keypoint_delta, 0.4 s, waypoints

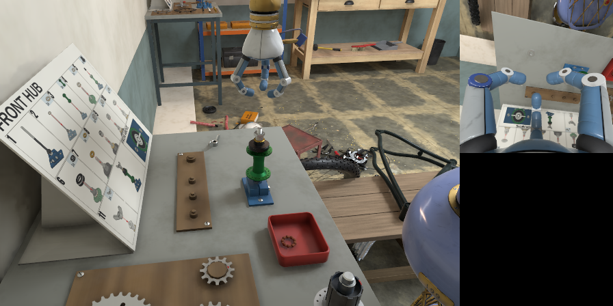R 70 291 725, 1 100 0, -22 0 -98, 37, tips 0 -27 133, 23 13 133, -23 13 133. Base. Camera 451, -1 53 85, 100 1 0

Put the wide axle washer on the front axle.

R502555520458500488541499512t500501500i500500500m500500500 B500500500
